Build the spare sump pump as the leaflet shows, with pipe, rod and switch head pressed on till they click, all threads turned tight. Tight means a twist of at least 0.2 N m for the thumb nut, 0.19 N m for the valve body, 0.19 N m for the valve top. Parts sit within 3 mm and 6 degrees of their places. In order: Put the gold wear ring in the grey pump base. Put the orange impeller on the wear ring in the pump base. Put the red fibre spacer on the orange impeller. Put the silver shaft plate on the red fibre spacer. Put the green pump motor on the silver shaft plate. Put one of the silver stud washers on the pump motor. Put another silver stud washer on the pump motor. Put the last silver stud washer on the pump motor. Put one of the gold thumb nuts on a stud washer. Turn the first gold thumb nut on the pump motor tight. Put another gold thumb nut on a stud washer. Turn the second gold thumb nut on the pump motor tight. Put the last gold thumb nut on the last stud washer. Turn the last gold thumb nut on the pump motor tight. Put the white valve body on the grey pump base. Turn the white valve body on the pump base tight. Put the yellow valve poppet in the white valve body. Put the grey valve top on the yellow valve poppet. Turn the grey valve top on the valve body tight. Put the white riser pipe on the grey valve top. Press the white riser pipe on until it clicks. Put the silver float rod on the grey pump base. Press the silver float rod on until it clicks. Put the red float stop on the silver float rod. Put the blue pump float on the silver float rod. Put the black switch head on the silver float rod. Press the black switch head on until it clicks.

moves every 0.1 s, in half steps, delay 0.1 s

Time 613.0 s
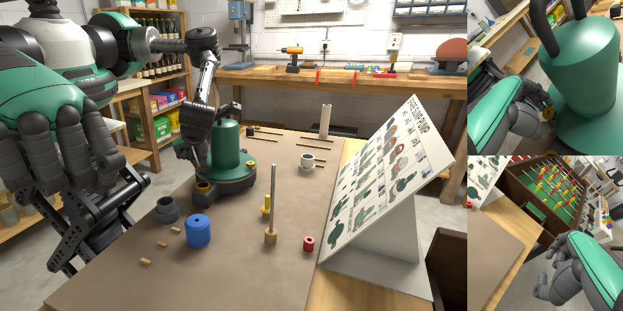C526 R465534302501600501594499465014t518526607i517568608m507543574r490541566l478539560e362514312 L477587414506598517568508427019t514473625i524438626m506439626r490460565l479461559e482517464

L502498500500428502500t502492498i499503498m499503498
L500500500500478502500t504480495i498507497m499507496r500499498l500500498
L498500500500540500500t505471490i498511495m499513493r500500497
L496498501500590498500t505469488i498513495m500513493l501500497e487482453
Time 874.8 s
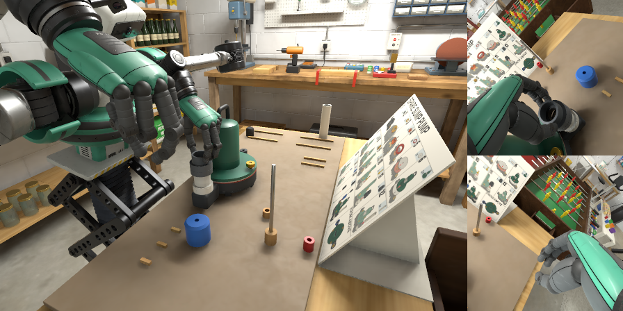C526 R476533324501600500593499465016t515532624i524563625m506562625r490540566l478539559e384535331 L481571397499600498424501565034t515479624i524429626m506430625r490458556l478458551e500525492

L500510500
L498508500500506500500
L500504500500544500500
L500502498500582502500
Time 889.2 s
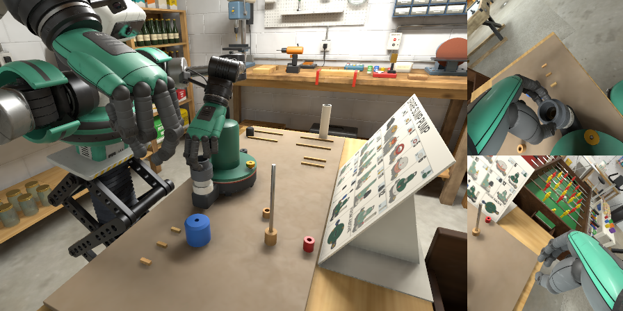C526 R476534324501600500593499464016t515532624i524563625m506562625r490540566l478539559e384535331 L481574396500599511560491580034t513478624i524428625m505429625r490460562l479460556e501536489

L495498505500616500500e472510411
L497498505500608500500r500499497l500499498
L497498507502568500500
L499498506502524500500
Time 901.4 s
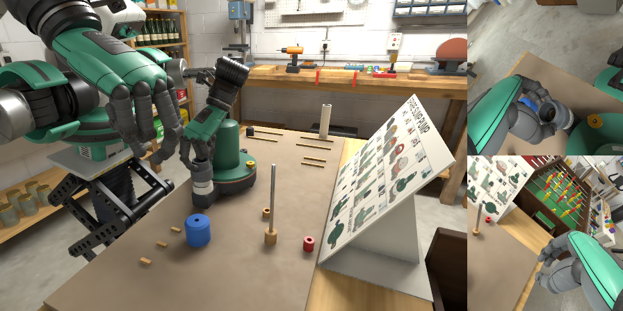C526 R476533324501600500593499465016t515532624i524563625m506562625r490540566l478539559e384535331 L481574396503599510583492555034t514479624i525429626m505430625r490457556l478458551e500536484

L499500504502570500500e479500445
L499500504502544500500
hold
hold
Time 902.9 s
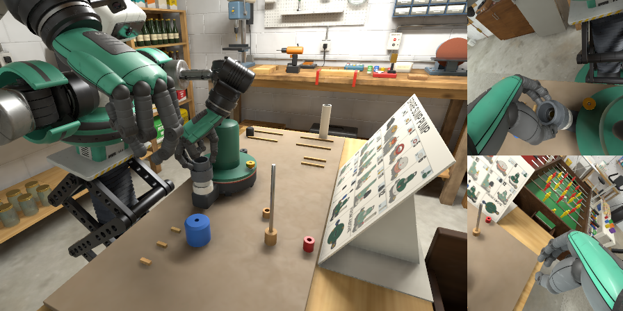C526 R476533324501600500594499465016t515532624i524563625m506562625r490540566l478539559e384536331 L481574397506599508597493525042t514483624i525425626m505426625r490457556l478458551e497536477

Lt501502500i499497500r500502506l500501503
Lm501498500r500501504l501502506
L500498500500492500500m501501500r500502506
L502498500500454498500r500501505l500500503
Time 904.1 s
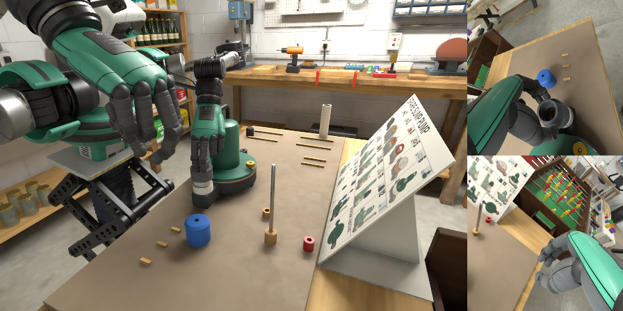C526 R476533324501600500593499465016t515532624i524563625m506562625r490540566l478539559e384535331 L481574396492599507482491598048t515485624i524422626m506422625r490460566l479460559e500521500

L500502502500398500500e480444475
L500500500500394500500
L500498500500392500500t500499500i500502500m500501500
L500498502500420500500t500495500i500506500m500505500e476472447
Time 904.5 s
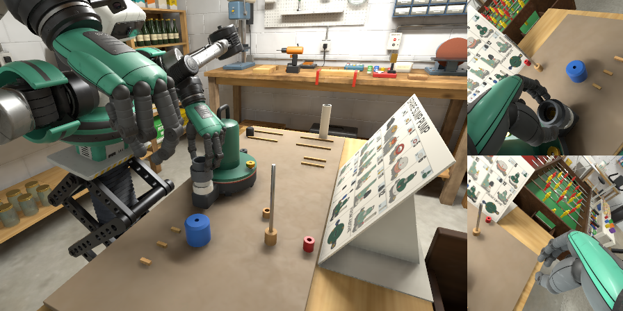C526 R476533324501600500593499465016t515532624i524563625m506562625r490540566l478539559e384535331 L481574396488599499418491557047t515485624i524422626m506422625r490460566l479460559e496511491

L500498502500462498500i500507500m500505500
Lt500495500i500507500m500505500
Lt500501500i500507500m500505500
L500500500i500502499m500505500
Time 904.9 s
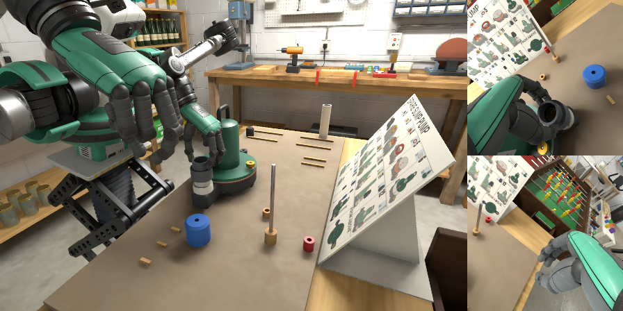C526 R476533324501600500593499465016t515532624i524563625m506562625r490540566l478539559e384536331 L481574396490599496410492542039t515482625i524429626m506428626r490460566l479460559e494509488

Lm500506500
Lt501490499i499507499m500503499
Lt502477495i498514497m500508496r500500497l500500498
Lt503466490i498519495m499514494
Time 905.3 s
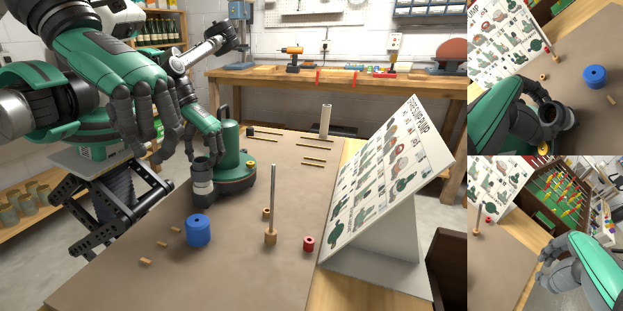C526 R476533324501600500594499465016t515532624i524563625m506562625r490540566l478539559e384536331 L481574396490599497410492543036t515482624i524430626m506430625r490460565l479460559e494509488

Lt502474494i498516496m499511496r500500497l500500497
L500498500500522502500t502475494r500500497
L500498498500554502500r500500497l501500498
L498500500500574500500r500500497l501499498e519524544
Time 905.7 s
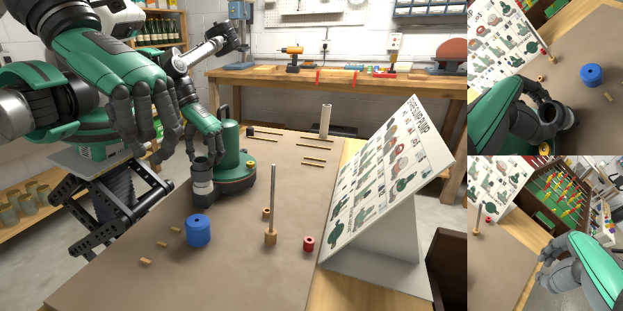C526 R476533324501600500593499465016t515532624i524563625m506562625r490540566l478539559e384536331 L481574396489599499419491559035t514481624i525431626m505431625r490460561l479460556e496512491

L498500500500580500500r500500497l501499498
L498498500500560500500t502473493i497517495m500511496l500500498
L498498502500528500500t503470491i497519494m500513495r500499497l500500498
Lt503467489i497520493m500515494l500500498
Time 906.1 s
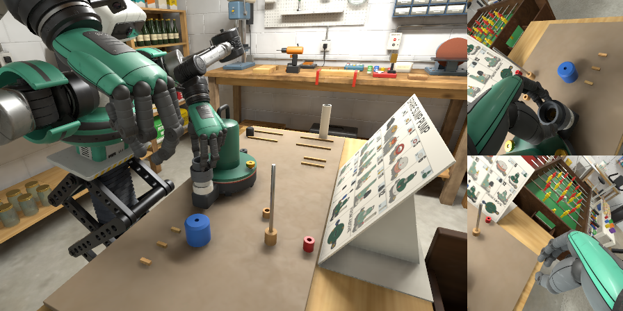C526 R476534324501600500593499465016t515532624i524563625m506562625r490540566l478539559e384536331 L481574396490599504450492586035t515480624i524430626m505431625r491460558l479460553e498516498

Lt503465488i497521493m500516494
L500498502r499499499l500499499
L500498502500518502500l500499499
L498500502500548502500
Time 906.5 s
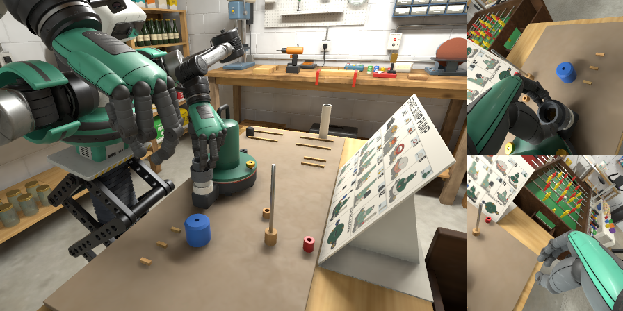C526 R476533324501600500593499465016t515532624i524563625m506562625r490540566l478539559e384535331 L481574396490599504456492589034t515480624i524430626m506430625r490459557l479459552e499517498

L498500502500568500500t503469490i497520494m500514494r500499499l500499499e510530513
L498498502500574500500t503466489i497522494m500516494
L498498502500556500500r500498499
Li497522493
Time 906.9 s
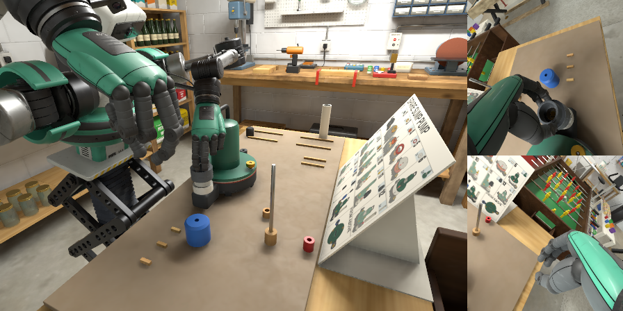C526 R476534324501600500593499465016t515532624i524563625m506562625r490540566l478539559e384536331 L481574396493599508502492600034t515479624i525430626m506430625r490457556l478458551e501524500

L498498502502506500500
hold
hold
L501500504502518502500
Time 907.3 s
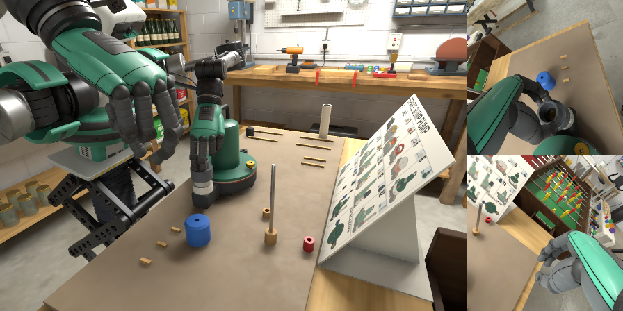C526 R476533324501600500593499465016t515532624i524563625m506562625r490540566l478539559e384536331 L481574396494599508504492600034t515479624i525430626m506430625r490457555l478458551e501525499

L499500504502548502500
L498500502502568500500
L499500504500574500500e499528466
L497498505500556500500
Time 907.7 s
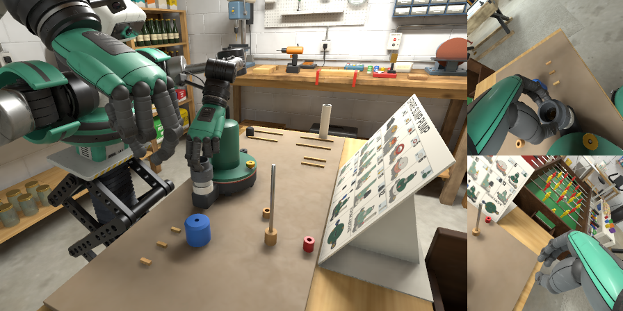C526 R476534324501600500593499465016t515532624i524563625m506562625r490540566l478539559e384535331 L481574396498599510546492589034t519479624i524429626m505431625r490457555l478458551e502531495

L497498505502528500500t497467489i497523493
hold
hold
L497500507502532500500t494467488
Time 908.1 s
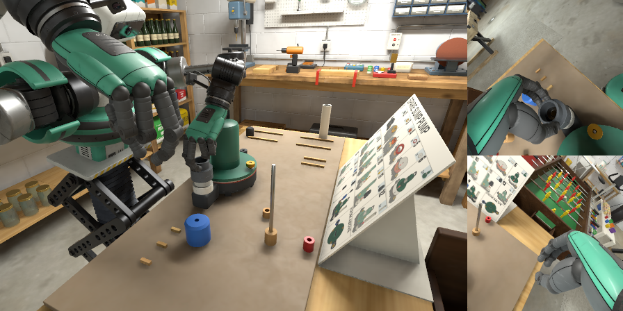C526 R476534324501600500593499465016t515532624i524563625m506562625r490540566l478539559e384535331 L481574396499600510556492583034t520479624i524429626m505431625r490457555l478458551e501532493

L495500507502564500500
L495498507502576500500
L495498509504574499500
L494498511504548499500t493468488i499525492m501513494e488500461
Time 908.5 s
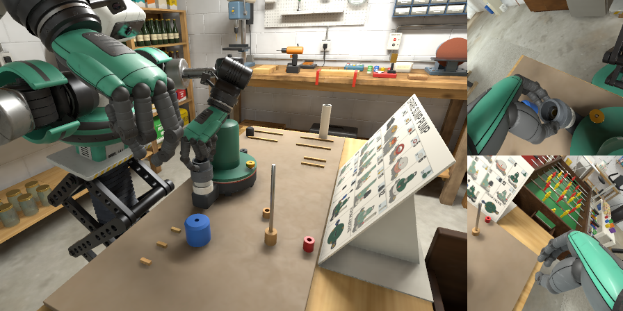C526 R476534323501600500593499464016t515532624i524563625m506562625r490540566l478539559e384535331 L481574395504600508587492548033t521478624i522428626m504433625r490457555l478458551e499536482

Lt489468489m502512495e496494484
hold
L494498515504508501500t486467488
hold
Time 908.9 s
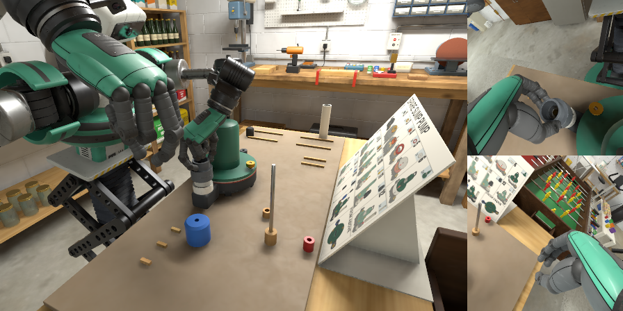C526 R476534324501600500593499465016t515532624i524563625m506562625r490540566l478539559e384536331 L481574395504600508590493543033t522479624i522428626m505433625r490457555l478458551e499536481

Lt484467487
L494498515504512499500
L494498515504542497500
L494500515504568497500
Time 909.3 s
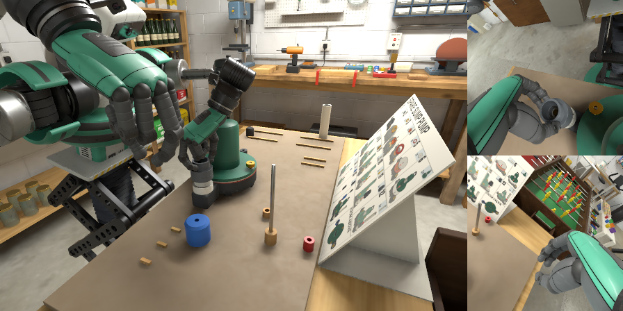C526 R476534324501600500593499465016t515532624i524563625m506562625r490540566l478539559e384536331 L481574394505600507594493533030t511476623i522427626m505434625r490457555l478458551e498536478

L493498519506554499500t507470489i499524493m500512494
L500498524506524499500t515484496m500508496
Lt513495500
Lt514488497i499523493m500510497
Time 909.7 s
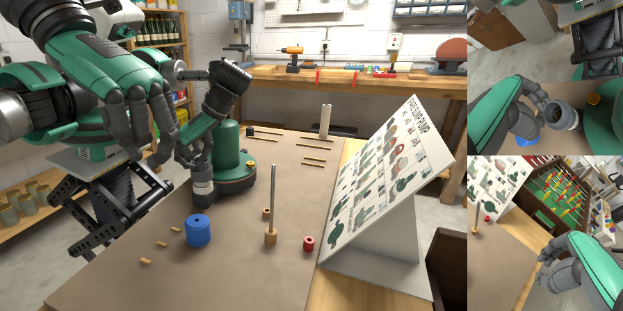C526 R475534323501600500593499464016t515532624i524563625m506562625r490540566l478539559e384536331 L479575394507600506599493511002t503455616i522434625m506441622r490457555l478458551e495537472

Lt514488497i499523493
L510498525t512497501i499515496m500503499r500501502l500501501
Lt509515506i499498499m500488502r500502506l501502505
Lt507528506i500487499m501479502r500501506l501503506
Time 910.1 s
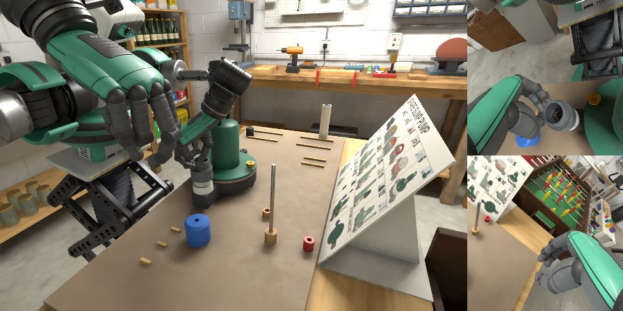C526 R475534323501600500593499464016t515532624i524563625m506562625r490540566l478539559e384536331 L479574394507600506599493510004t501457618i523434626m505441623r490458558l478459552e495536472

Lt508531506i501485499m501478503r500502508l501502507
Lt514535506i501487500l500501504
Lt519537506i500495500m500495500
Lt524531503l500500501
